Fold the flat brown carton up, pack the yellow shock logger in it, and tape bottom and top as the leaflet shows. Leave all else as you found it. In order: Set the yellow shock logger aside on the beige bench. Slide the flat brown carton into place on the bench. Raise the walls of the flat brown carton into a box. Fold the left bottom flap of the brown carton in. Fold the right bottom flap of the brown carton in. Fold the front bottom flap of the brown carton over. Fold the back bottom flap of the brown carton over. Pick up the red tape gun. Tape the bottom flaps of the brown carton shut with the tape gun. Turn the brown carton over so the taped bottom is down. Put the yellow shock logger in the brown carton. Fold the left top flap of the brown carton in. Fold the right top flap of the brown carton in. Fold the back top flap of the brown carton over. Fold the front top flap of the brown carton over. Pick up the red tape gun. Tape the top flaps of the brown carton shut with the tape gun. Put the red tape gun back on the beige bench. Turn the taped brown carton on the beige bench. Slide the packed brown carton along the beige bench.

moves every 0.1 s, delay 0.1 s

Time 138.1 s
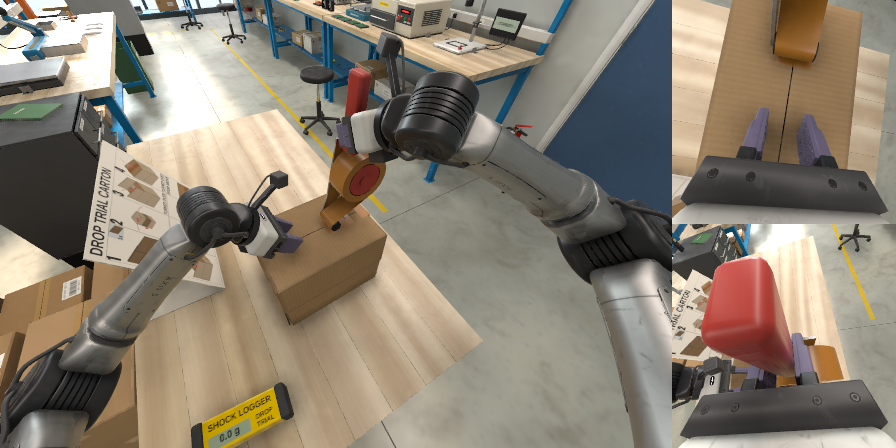C550 R503557349450550571584509554022e597571297 L475605327555576535554500416038e399608259 E488550

hold
L500503498499500501540
L501494493499500501540
L507485487500498499463
L528485488506491491500e510512501
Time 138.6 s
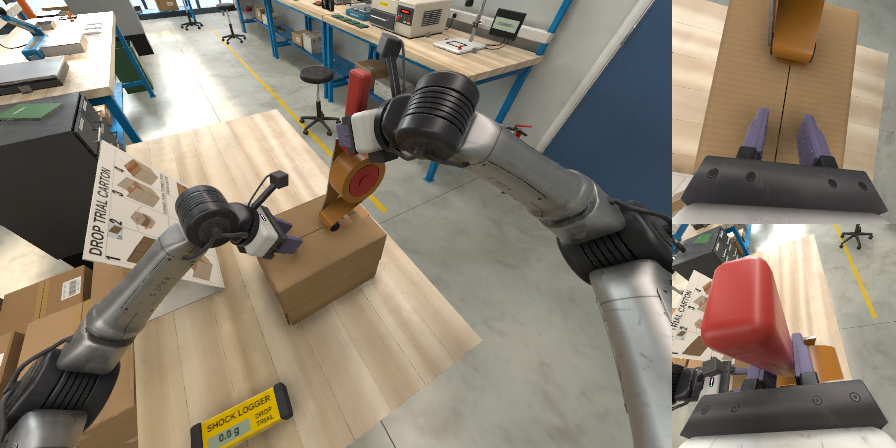C550 R503557349449550570584510554022e597571297 L475603325554576535554500416038e398607259 E488550

L550492491512483483500e523531499
L561497491514480479500e536541498
Re500496500 L558497491514481480500
L539500497509488487500
L519505503
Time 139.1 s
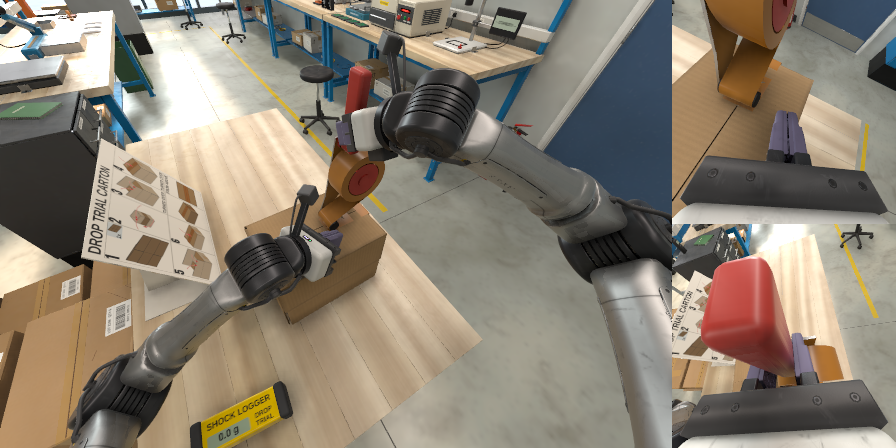C550 R503557349449550570584511554022e597571298 L501599320558549565576495435000e412621259 E488550

L509508506
L508508506
L506511503
L502512501
L499508500
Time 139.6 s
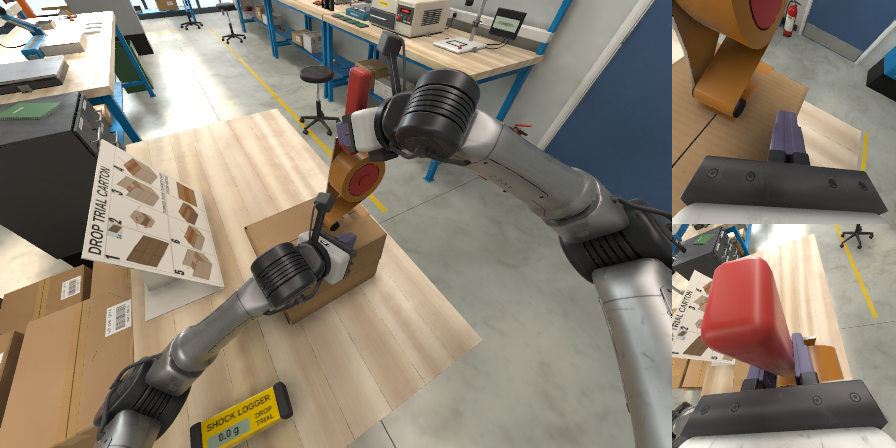C550 R503557349449550570584510554022e597570297 L506603322558547566577495436000e419625258 E488550

hold
L500507499
hold
R499501499
R493500495502500497500
